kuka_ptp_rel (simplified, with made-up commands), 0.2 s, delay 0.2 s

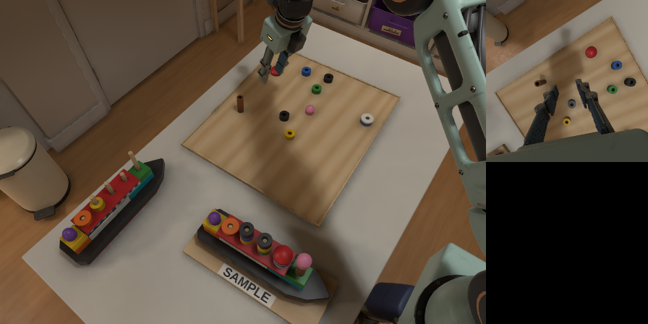R joints 35 56 0 70 8 41 -26, 604 -370 126, 23 -5 -97, -24 -97 -1, 44. Torso joints 387. Base. Camera 218 230 767, 35 -42 -83, -79 -61 -2

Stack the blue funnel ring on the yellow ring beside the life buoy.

PTP_REL {A1 1.13, A2 2.93, A3 -2.59, A4 -4.44, A5 1.17, A6 0.11, A7 5.35}
